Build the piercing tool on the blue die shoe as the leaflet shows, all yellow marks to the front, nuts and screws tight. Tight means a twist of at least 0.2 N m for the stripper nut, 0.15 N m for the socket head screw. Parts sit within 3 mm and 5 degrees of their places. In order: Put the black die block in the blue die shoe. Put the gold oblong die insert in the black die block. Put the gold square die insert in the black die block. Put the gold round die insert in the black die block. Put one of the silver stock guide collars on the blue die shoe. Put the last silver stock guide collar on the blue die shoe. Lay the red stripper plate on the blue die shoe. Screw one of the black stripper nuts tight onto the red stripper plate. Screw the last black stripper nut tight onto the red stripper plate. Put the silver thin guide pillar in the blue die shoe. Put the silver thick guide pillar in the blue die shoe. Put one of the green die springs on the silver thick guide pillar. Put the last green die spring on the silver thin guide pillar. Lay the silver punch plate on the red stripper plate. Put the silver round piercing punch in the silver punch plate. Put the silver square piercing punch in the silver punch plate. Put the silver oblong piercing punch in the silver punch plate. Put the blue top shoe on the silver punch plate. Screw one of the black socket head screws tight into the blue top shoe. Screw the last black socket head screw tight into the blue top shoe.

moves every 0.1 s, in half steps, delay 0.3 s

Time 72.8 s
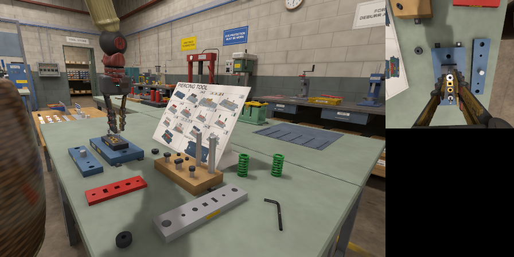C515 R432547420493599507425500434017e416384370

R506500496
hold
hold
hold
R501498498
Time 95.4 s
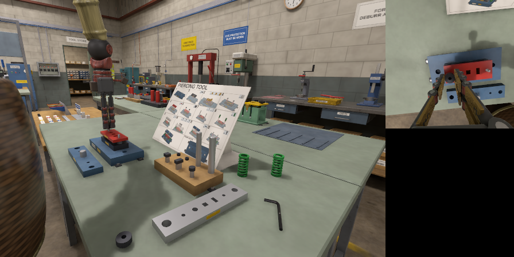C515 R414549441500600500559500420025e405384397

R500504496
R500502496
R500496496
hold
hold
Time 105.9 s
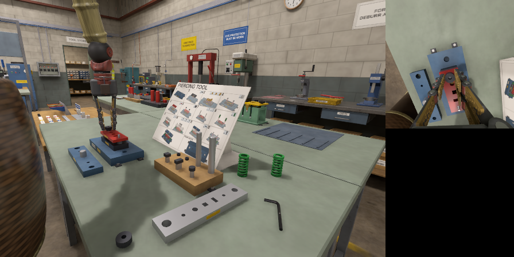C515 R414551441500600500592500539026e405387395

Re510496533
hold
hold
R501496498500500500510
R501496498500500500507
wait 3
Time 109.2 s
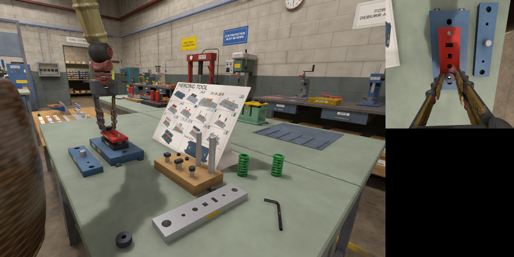C515 R414551441500600500435500424033e405388394

R501498498500390500500
R501496498500388500500
R502496496501396498488
R500496496501436498500
R500496496500478500500
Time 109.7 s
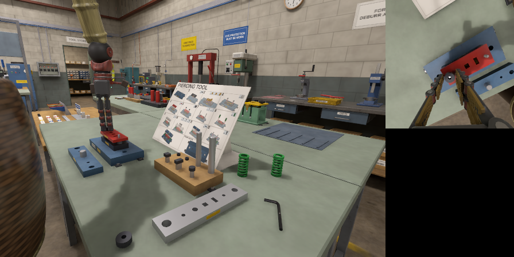C515 R414551441500600500533500406033e405388394

hold
R501498498
hold
R501498498500508500500
R501498498500546500493
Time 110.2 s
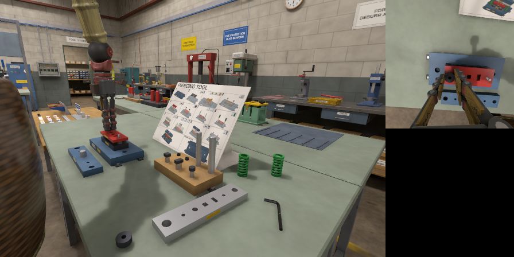C515 R414551441500600500574500433026e405388394

R501498498500588500504
R501498498502608501500
R501498498502610501500
R501498498502610501500
R502498496502610501500
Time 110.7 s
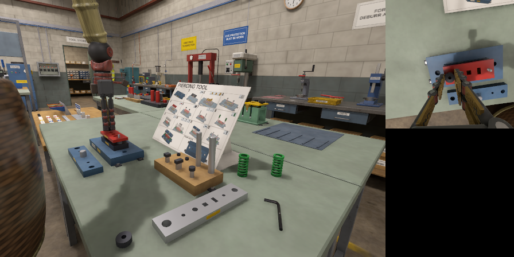C515 R414551441500600500557500418026e405388394

R502498496501612503500
R502498496501612503500
R500498496500610500500
R500498496500610500500
R500498496499612502500
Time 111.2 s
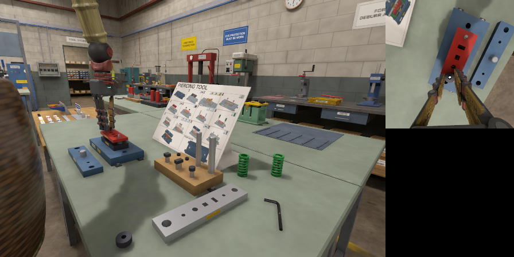C515 R414551441500600500448500415026e405388394

R500498496501612503500
R500498496502610501500
R500498496500610500500
R500498496499612502500
R500498496501612503500
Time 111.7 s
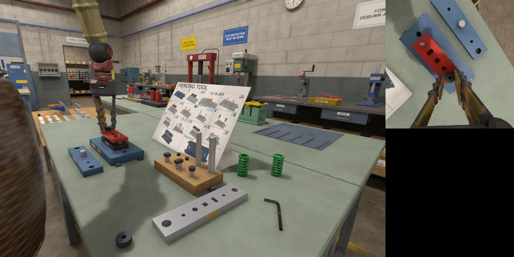C515 R414551441500600500400500502026e405388394

R500498496501610503500
R499498497501610503500
R499498497500612500500
R499498497500612500500
R499498497502610501500
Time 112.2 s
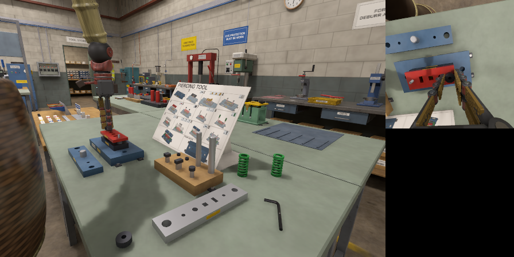C515 R414551441500600500451500587026e405388393

R499498497502610501500
R499498497501612503500
R499498497501612503500
R499498497502610501500
R499498497500602500500
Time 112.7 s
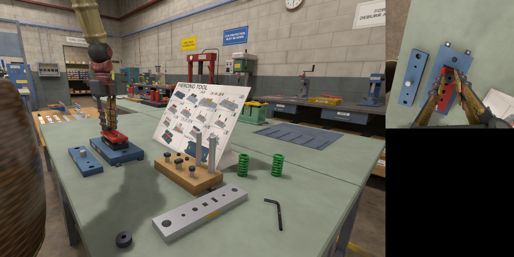C515 R414551441501600500551500586026e404388394

R499498497500564500500
R499498497500524500500
hold
hold
R501496498500500500500
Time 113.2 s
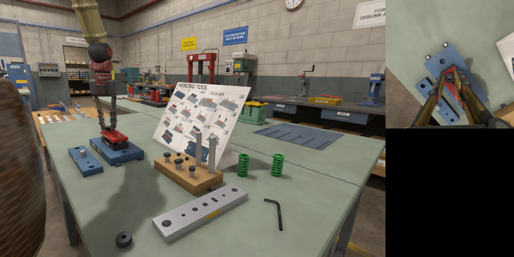C515 R414551441500600500599500513026e404388393

hold
hold
hold
R499496497500500500510
R499496497500500500507
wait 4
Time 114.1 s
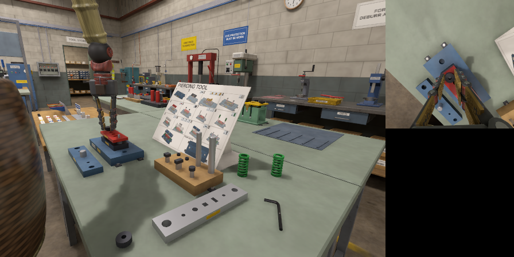C515 R414551441500600499599500510026e404388393

R503496497502496501500
R503498497502464501500
R502498496500424500500
R499496497500402500500
R499496497500394500500
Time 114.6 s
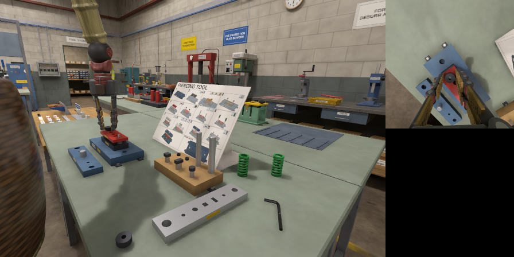C515 R414551441500600500599500511033e405388393

R500496496500390500500
R502496496501388498500
R501496498501388498500
R501496498500390500500
R501498498498390499500
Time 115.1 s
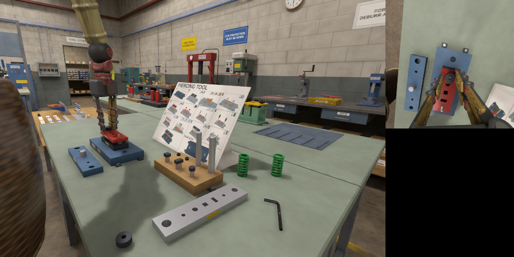C515 R414551441500600500545500589033e405388393

R502498496500390500500
R500496496500390500500
R502496496501388498500
R501496498501388498500
R499496497500390500500
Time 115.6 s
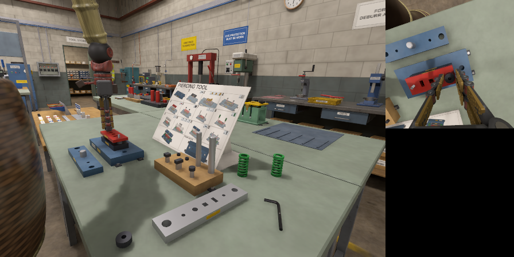C515 R414552441500600500446500584033e405388393

R501496498500390500500
R502498496498390499500
R502498496499388497500
R499496497501388498500
R499496497500390500500
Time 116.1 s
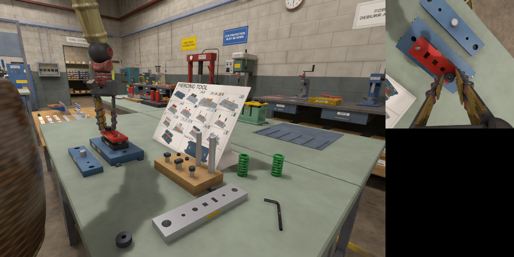C515 R414551441500600500400500505033e405388393

R500496496500390500500
R502498496500390500500
R502498496500390500500
R499498497500388500500
R499496497501388498500
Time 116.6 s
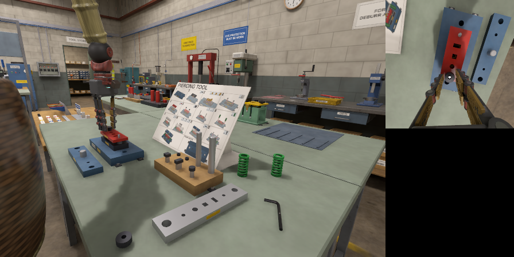C515 R414551441500600500445500416033e405388393

R502496496501390498500
R502496496500390500488
R502496496500418500500
R501496498500464500500
R499496497500492500500
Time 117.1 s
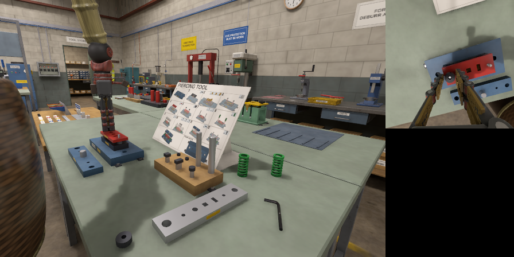C515 R414551441500600500545500411033e404388393

hold
hold
hold
R500496496500530500493
R500498496500574500504
R500498496502602501500
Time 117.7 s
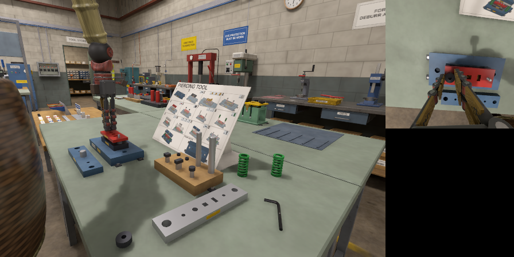C515 R414551441500600500575500433026e405389393

R500498496502610501500
R500498496499610502500
R500498496499610502500
R500498496501612503500
R500498496501612503500
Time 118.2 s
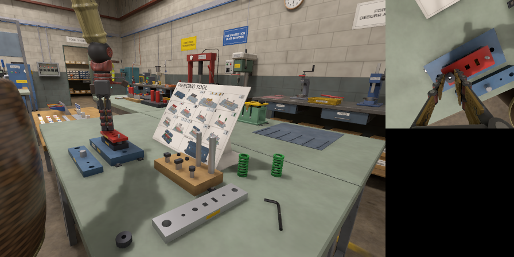C515 R414551441501600500516500401026e404388393

R500498496500610500500
R499498497500610500500
R499498497501612503500
R499498497501612503500
R499498497501610503500
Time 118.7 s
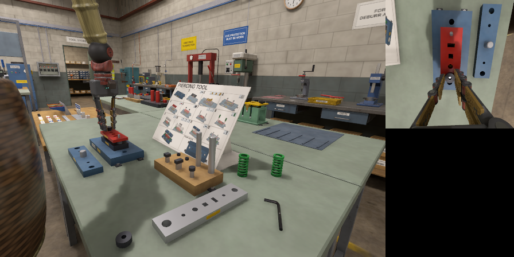C515 R414551441500600500423500436026e404389393

R499496497501610503500
R499496497501610503500
R499496497500612500500
R499496497500612500500
R499496497501610503500
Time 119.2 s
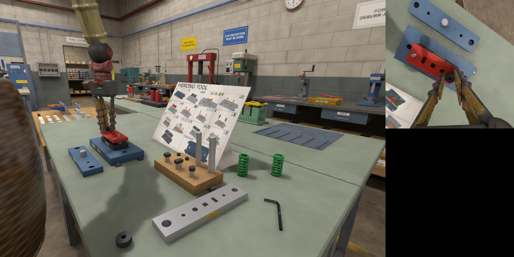C515 R414552441500600500406500535026e404389393

R499496497501610503500
R499496497502612501500
R499496497502612501500
R499496497502610501500
R499496497502610501500
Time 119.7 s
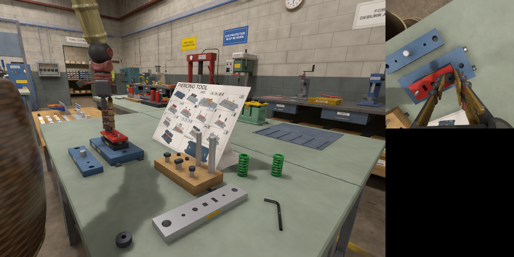C515 R414552441500600499483500599026e404389393

R501496498502610501500
R501496498501612503500
R501496498501612503500
R499496497500582500500
R500496496500536500500
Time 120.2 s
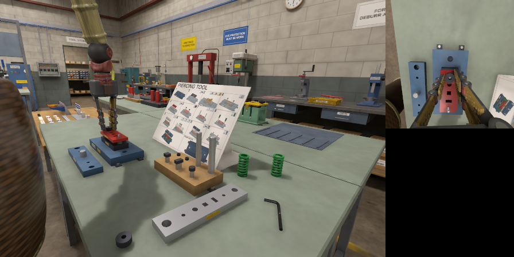C515 R414552441500600500577500564026e404389392

Re502504516
hold
hold
hold
hold
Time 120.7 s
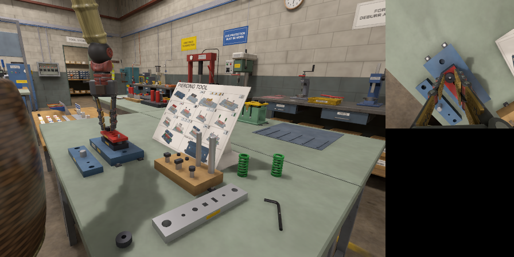C515 R414552441500600500599500511026e404389393

R500496496500500500510
R500496496500500500507
hold
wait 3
R503498499500490500500
R503498499500450500500
